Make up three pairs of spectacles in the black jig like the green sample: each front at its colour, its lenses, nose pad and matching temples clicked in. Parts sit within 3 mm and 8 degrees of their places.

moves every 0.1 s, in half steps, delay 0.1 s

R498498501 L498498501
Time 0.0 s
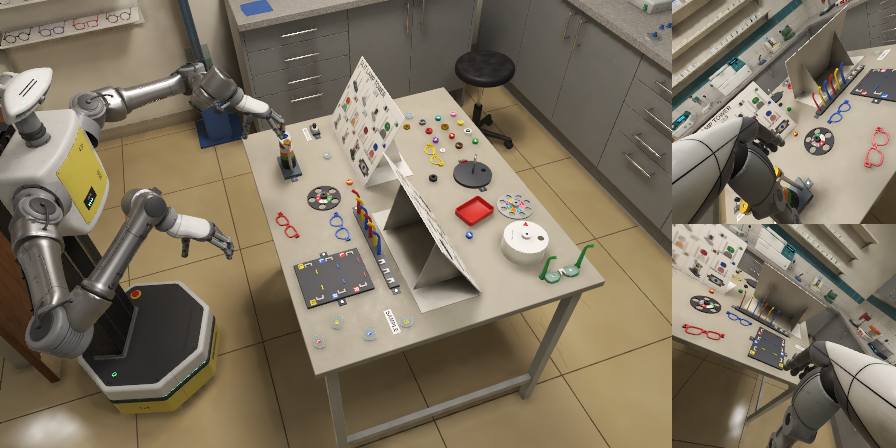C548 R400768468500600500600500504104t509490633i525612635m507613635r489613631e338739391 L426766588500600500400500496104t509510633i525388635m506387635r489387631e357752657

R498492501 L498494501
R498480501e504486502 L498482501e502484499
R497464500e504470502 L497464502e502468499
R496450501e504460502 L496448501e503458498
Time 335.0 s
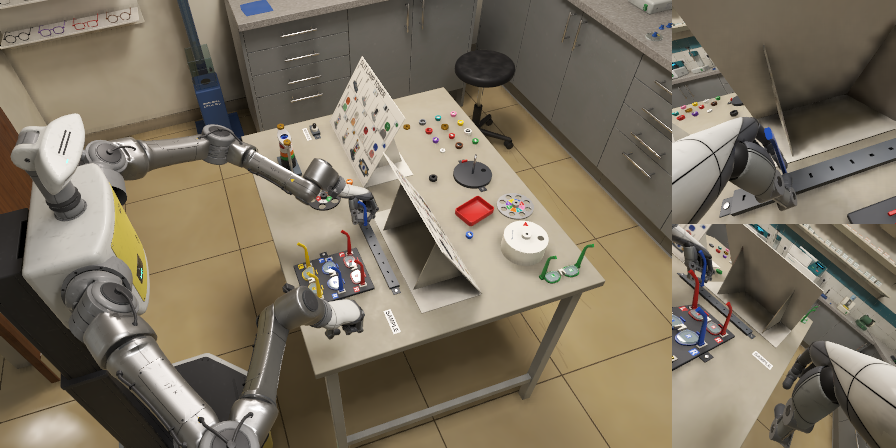C548 R492789416500600500590500543012t516531622i518571623m507546580r489543571e442730319 L507814530515593465408500462000t518461622i519438624m507452568r489455561e391756566

L430496437500498500500t501491497e470520509
L430500434t501491497
L432502433t500491497
L434502436500500503500t500491497
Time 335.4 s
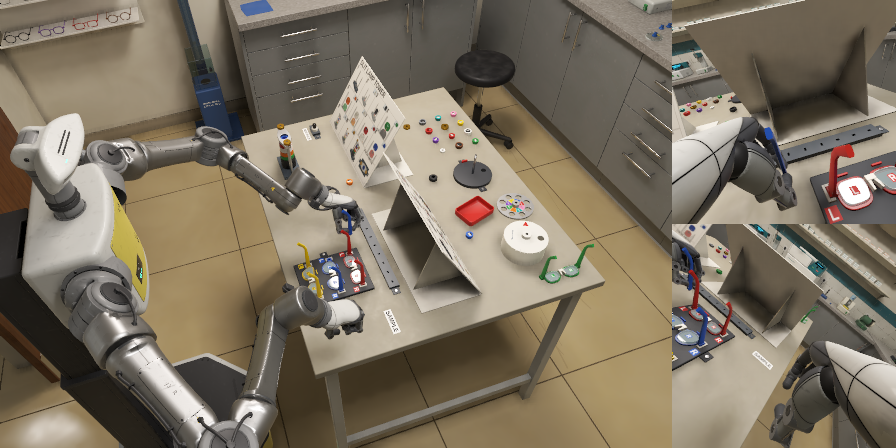C548 R491789416500600500590500543012t516531622i518571623m507546580r489543571e442730319 L494813518516593466408501460000t518461622i519438624m507452568r488454560e384760569

L437502440t500491497
L443500442498500501500t500491497
L451502446t500491497e493522487
L472506454500500500500t500491497e505516484
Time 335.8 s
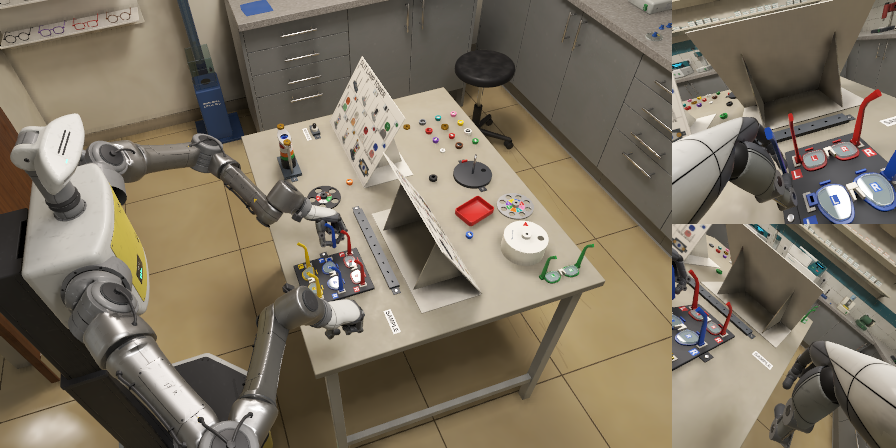C548 R492789416500600500590500543012t516531622i518571623m507546580r489543571e442730320 L482813507515593466408500460000t518461622i519438624m507452568r488454560e379766568

L490510465t500491497
L502506482t500491497
Lt500491497
L498498501t500491497
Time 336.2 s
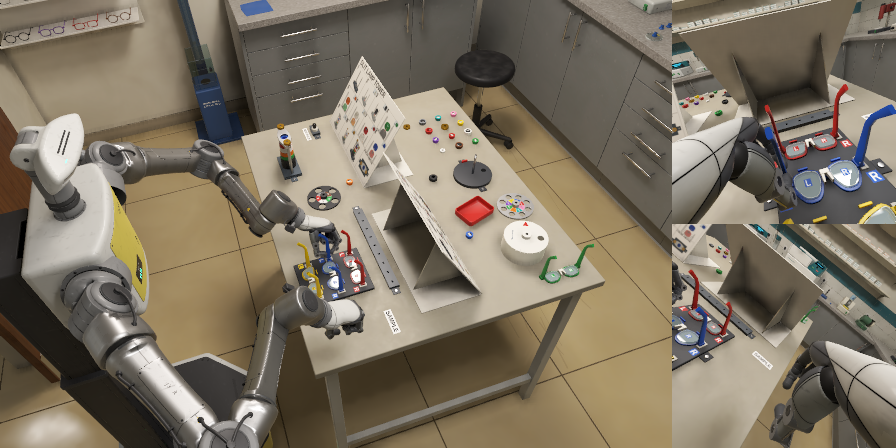C548 R492789416500600500590500543012t516531622i518571623m507546580r489543571e442730320 L478815498516593466409501459000t518461622i519438624m507452568r488454560e380770565

Lt500491497
Lt500491497
Lt500491497
Lt500491497
Lt500491497
Lt500491497
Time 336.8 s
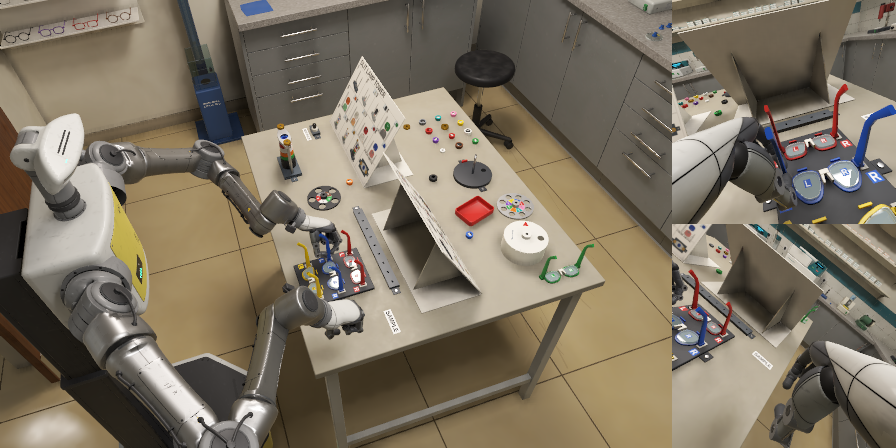C548 R492789416500600500590500543012t516531622i518571623m507546580r489543571e442730320 L478815498516593466409501460000t518461622i519438624m507452568r488454560e380769565

L498504501500502500500t500491497
L498508501500504500500t500491497
L498510501t500491497
L497508502t500491497
Lt500491497
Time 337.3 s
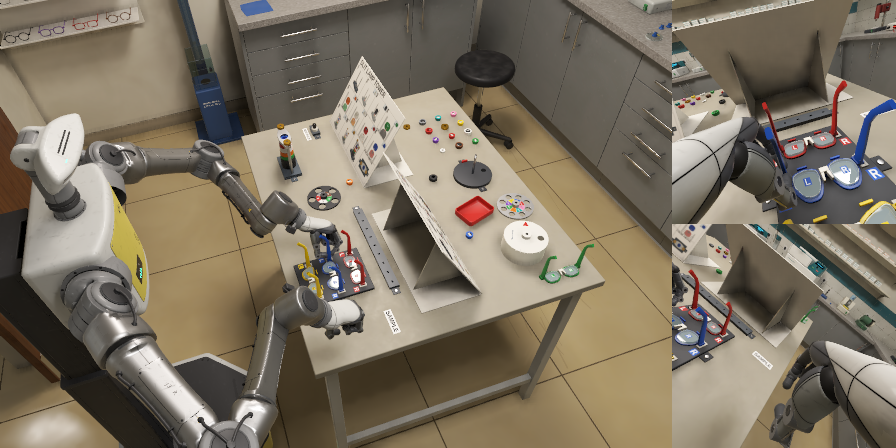C548 R492789416500600500590500543012t516531622i518571623m507546580r489543571e442730320 L478816499515593466408500461000t518461622i519438624m507452568r488454560e379770565

Lt500491497
L498500501t500491497
Lt500491497
Lt500491497
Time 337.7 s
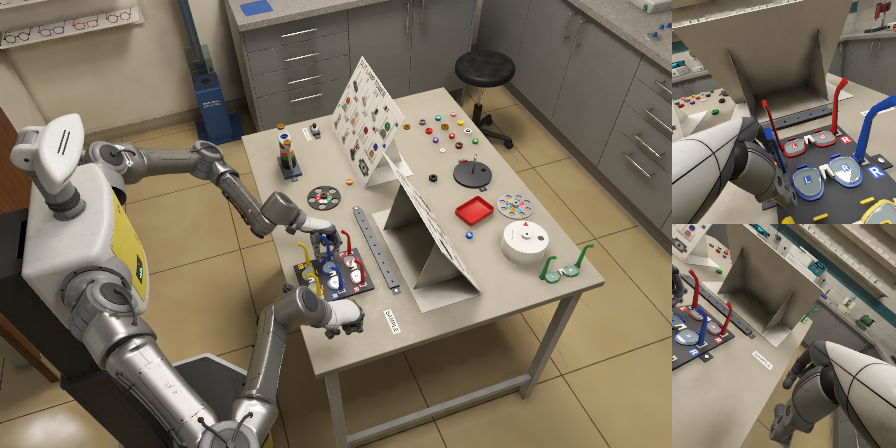C548 R492789416500600500590500543012t516531622i518571623m507546580r489543571e442730320 L478817499515593466408500461000t518461622i519438624m507452568r488454560e379770565

Lt500491497
Lt500491497
Lt500491497
Lt500489496i502511495
Lt501482492i504517490m500500501r500500501
Lt502476489i505523486
L497502500t502476489
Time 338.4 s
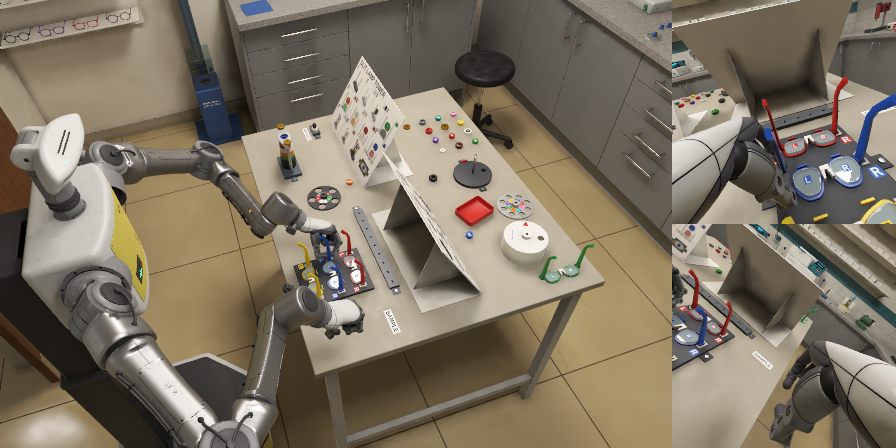C548 R492789416500600500590500543012t516531622i518571623m507546580r489543571e442730320 L478817499515593466408500461000t518461622i519438623m507452568r488454561e379770565

L497506500t502475489
L498510501t502475489m500500499r500500499
L498512501t502476489
L498518501t502475489
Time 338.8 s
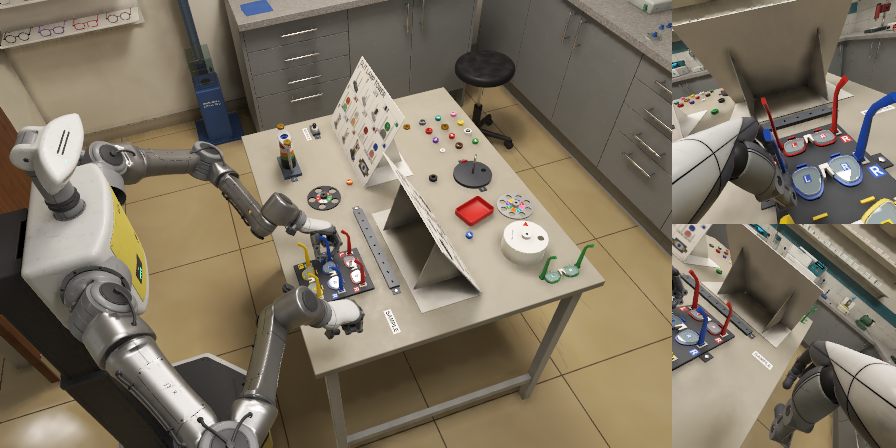C548 R491789416500600500590500543012t516531622i518571623m507546580r489543571e442730320 L478818499515593466408501461000t518461622i519438623m507452568r488454561e379771564

L498522501t502475489
L497524502t502475489
L497526500t503475489
L498528501t503475489
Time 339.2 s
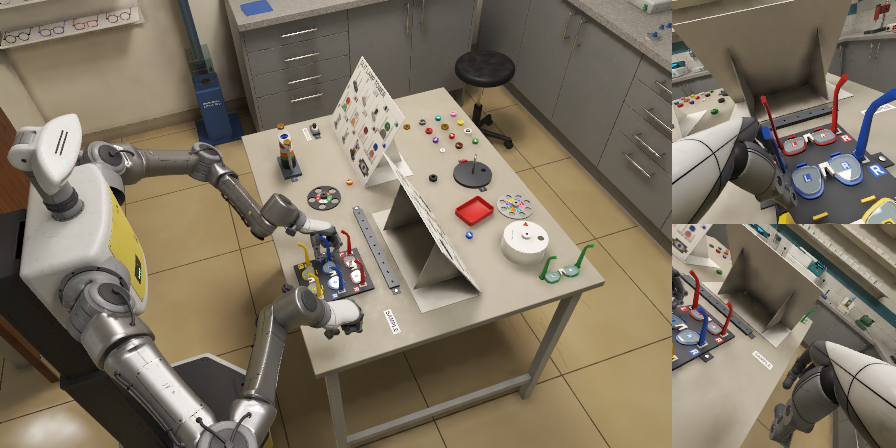C548 R491789416500600500590500543012t516531622i518571623m507546580r489543571e442730320 L478818499516593466408501461000t518461621i519438623m507452568r488454560e379771564

Lt503475490
Lt503475490
Lt503475490
Lt503475490
Lt503475490
L496524501t502480493i503518491
L496520501t500492498i501507497
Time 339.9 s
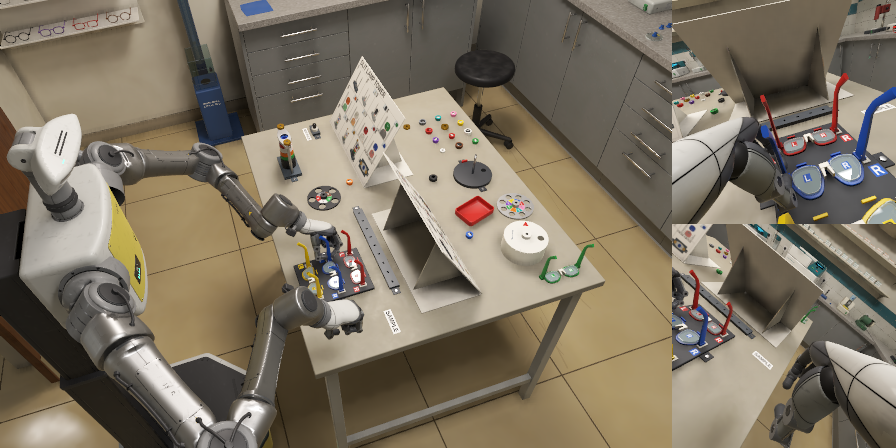C548 R491789416500600500590500543012t516531622i518571623m507546580r489543571e442730320 L479819499516593466408501461001t518462621i519439622m507452568r488454560e379772564

L496512501t500501500i499500500
L497506500i499499500
L497500500t500501500
L496494501t500501500i500499500
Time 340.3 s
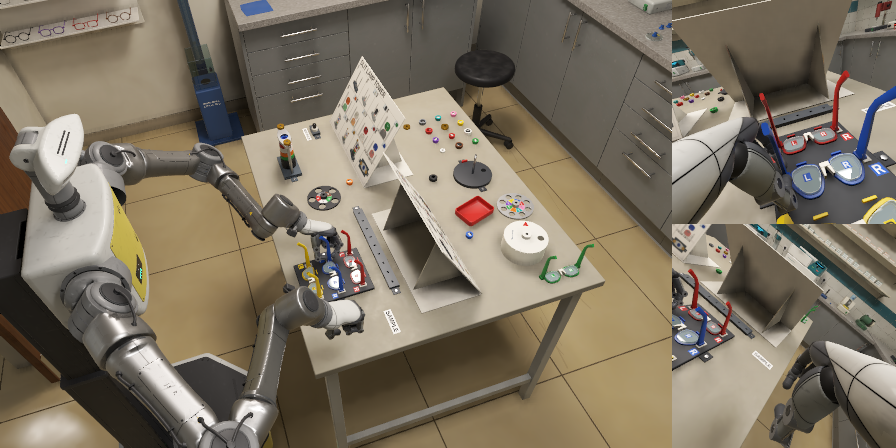C548 R492789416500600500590500543012t516531622i518571623m507546580r489543571e442730320 L479820499515593466408500461003t517464621i519438622m507452568r488454560e379772564

Lt500502500i500497500
Lt499506500i499493500m500501503r500501503
Lt499506501i499493501m500501507r501502506
Lt499504501m500501509r501503507
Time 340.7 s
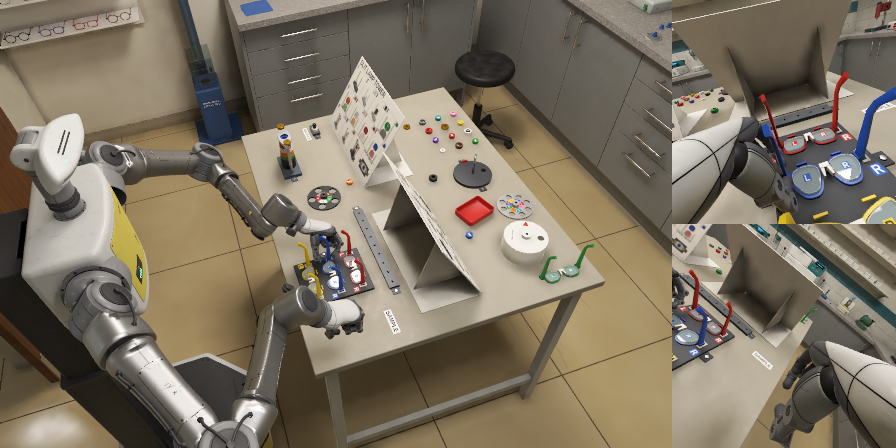C548 R491789416500600500590500543012t516531622i518571623m507546580r489543571e442730319 L478819499515593466408500461006t517466621i519434622m507452568r489454561e378771564

Lt500501501m499501508r501502507
Lm499500505r500501505
L497498500m500500503
Lr500500502
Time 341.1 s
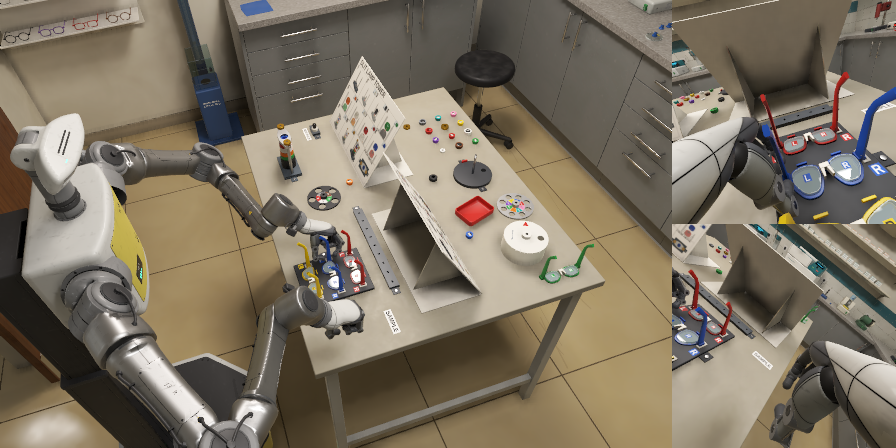C548 R492789416500600500590500543012t516531622i518571623m507546580r489543571e442730320 L478819499515593466408500461012t516469622i518429624m507453579r489457570e378771564

L494496512
L490492527m500500501e491482521
L478480545504502502500
L468468558508506504500
L456454566514510505500
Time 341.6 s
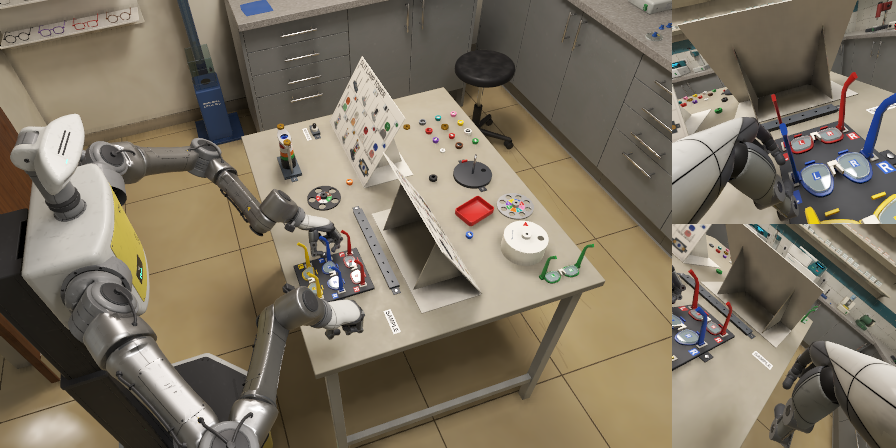C548 R492789416500600500590500543012t516531622i518571623m507546580r489543571e442730320 L476817504514593467408500462012t516469622i518429624m507453580r490457571e376768568

L450444574517512507500
L446440576520512508500e469412559
L446438576521512509500
L445438577521512509500
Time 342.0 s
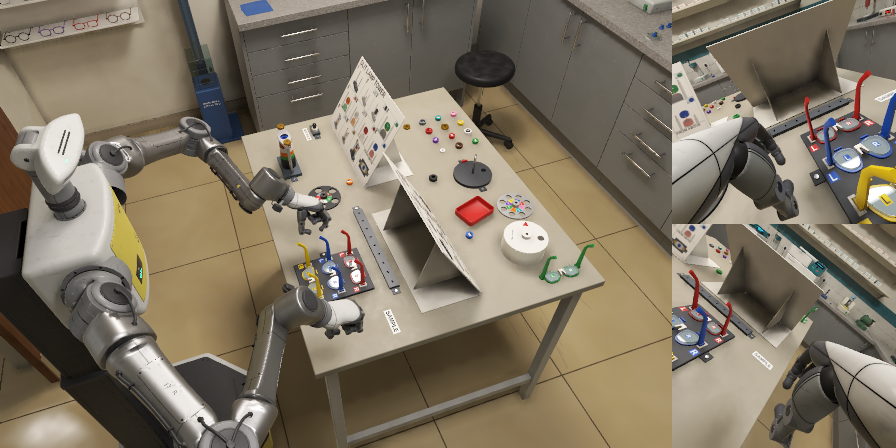C548 R491789416500600500590500543012t516531622i518571623m507546580r489543571e442730319 L467807519509597477405501469012t516469622i518429624m507453580r490457571e369754580

L445438577520512508500
L448440575520512508500
L450444571520512508500
L460456554516510505500
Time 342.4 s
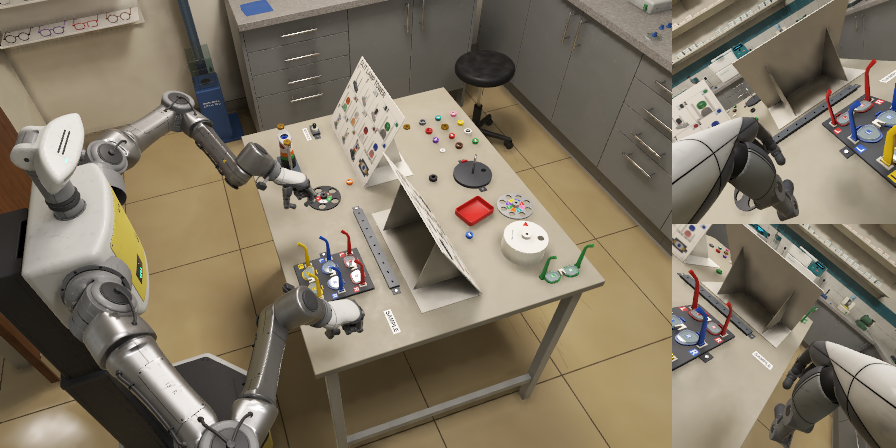C548 R492789416500600500590500543012t516531622i518571623m507546580r489543571e442730320 L457796533503599490403501476012t516469622i518429624m507453580r490457571e359736589

L473468537511506502500
L486484518
L495494506501502502500
hold
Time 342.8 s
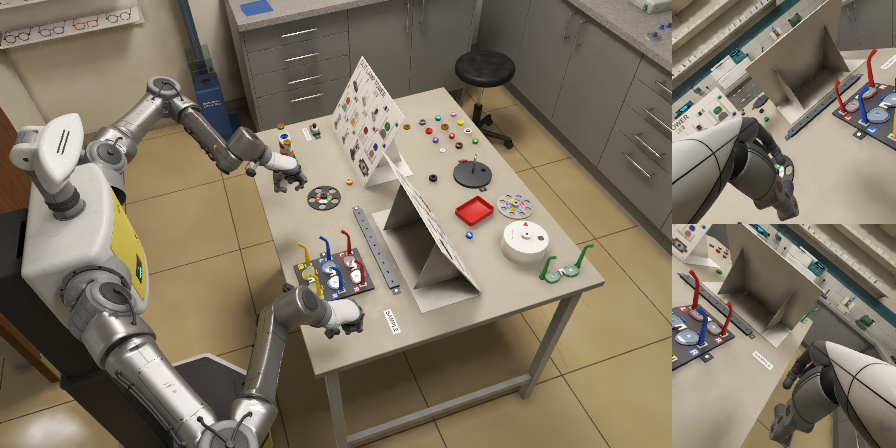C548 R491789416500600500590500543012t516531622i518571623m507546580r489543571e442730320 L449788544501600500402501482012t516469622i518429624m507453580r490457571e352727592

hold
hold
hold
hold
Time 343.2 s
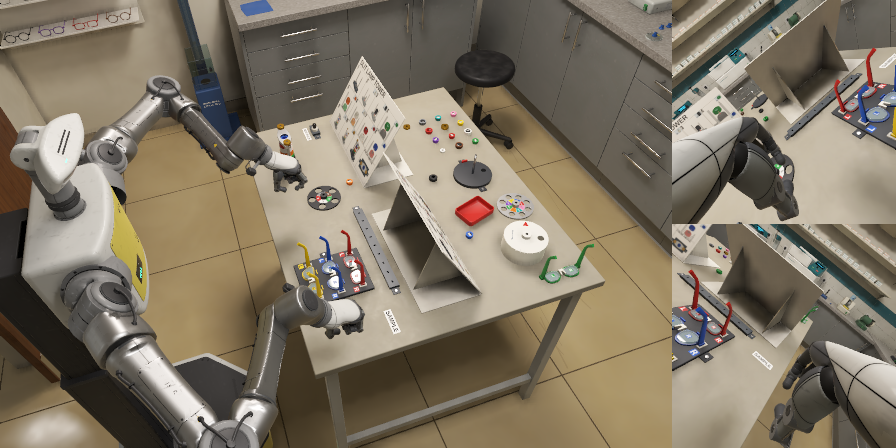C548 R492789416500600500590500543012t516531622i518571623m507546580r489543571e442730320 L449788544500600500402500482012t516469622i518429624m507453580r490457571e352727592

hold
hold
hold
hold
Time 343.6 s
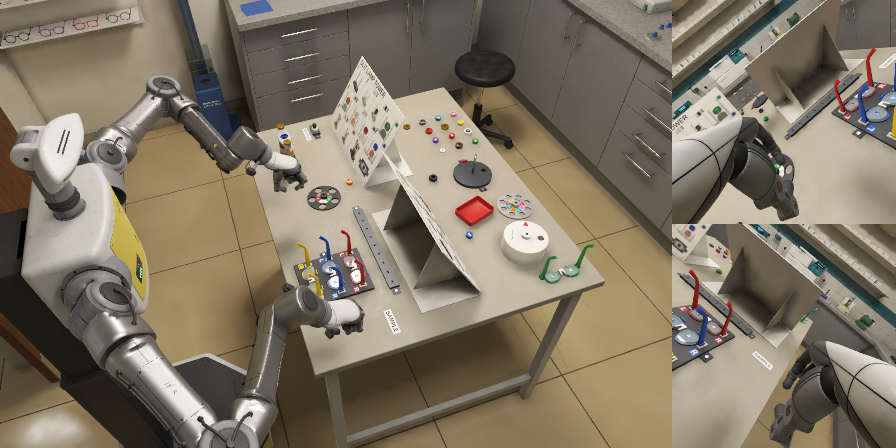C548 R491789416500600500590500543012t516531622i518571623m507546580r489543571e442730320 L449788544500600500402500482012t516469622i518429624m507453580r490457571e352727592

hold
hold
hold
hold
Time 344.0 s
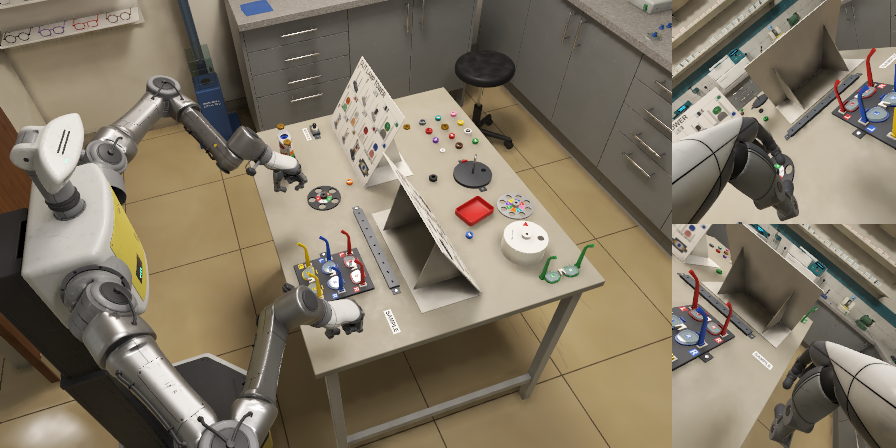C548 R491789416500600500590500543012t516531622i518571623m507546580r489543571e442730320 L449788544500600500402500482012t516469622i518429624m507453580r490457571e352727592

done
